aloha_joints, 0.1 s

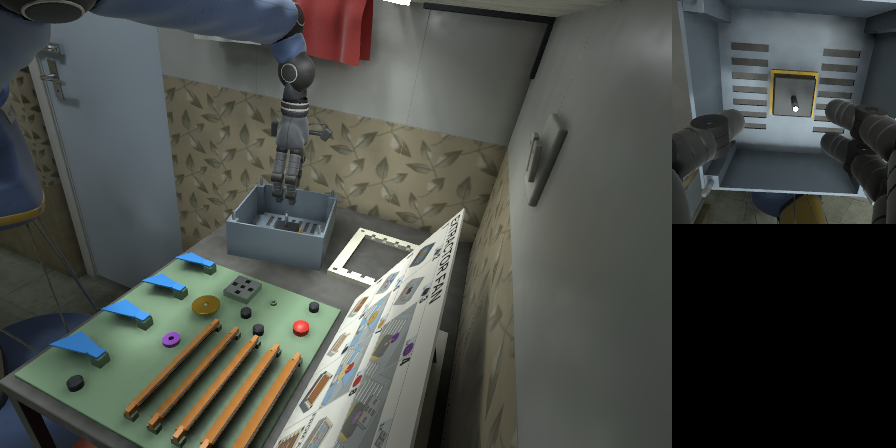R joints -21 119 22 106 -81 25 -102, 624 -612 137, 0 0 -100, -75 -66 0, 66, tips 0 -45 176, 15 44 178, -15 44 178. Torso joints 533. Base. Camera 145 -1278 521, 60 62 -50, 76 -64 11
[-0.370, 2.073, 0.389, 1.857, -1.405, 0.428, -1.779, 0.44, 0.000, -0.045, 0.176, 0.015, 0.044, 0.178, -0.015, 0.044, 0.178, 0.533, 0.000, 0.000, 0.000]

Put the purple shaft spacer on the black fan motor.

[-0.369, 2.073, 0.387, 1.857, -1.406, 0.426, -1.781, 0.44, 0.000, -0.045, 0.176, 0.015, 0.043, 0.178, -0.015, 0.044, 0.178, 0.533, -0.001, 0.000, 0.002]
